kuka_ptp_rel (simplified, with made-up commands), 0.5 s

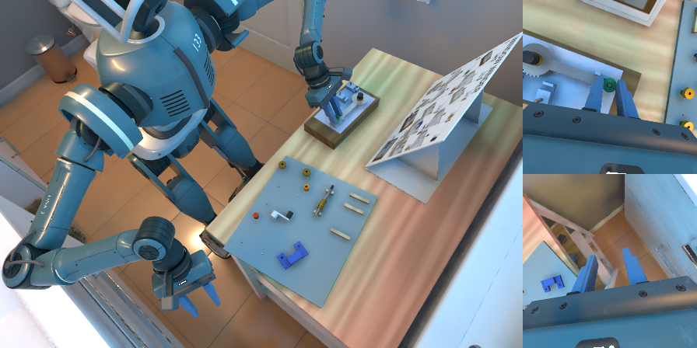R joints 33 71 -24 125 -122 95 67, 434 -380 160, 41 -19 -89, -49 -87 -4, 41. L joints 88 73 -106 136 -130 67 71, 398 259 80, 47 -2 -88, -4 -100 0, 20. Torso joints 365. Base. Camera 676 -365 894, -37 36 -86, 82 57 -12

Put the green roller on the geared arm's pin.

L: PTP_REL {A1 -1.50, A2 -0.41, A3 -0.59, A4 -0.67, A5 -1.96, A6 -0.99, A7 0.73}
L: GRIP(0.1)
